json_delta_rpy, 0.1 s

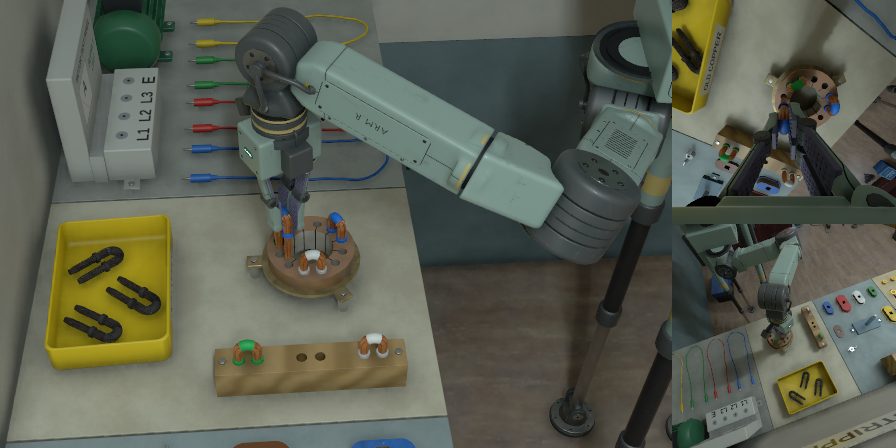R 676 215 135, 0 0 -100, -79 -61 0, 11. Base. Camera 559 1057 977, 4 -70 -71, -100 -7 1

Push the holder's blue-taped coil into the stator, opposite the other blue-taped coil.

{"arm": {"position": {"x": 0.0, "y": -0.3, "z": -2.4}, "grip": 0.00}}
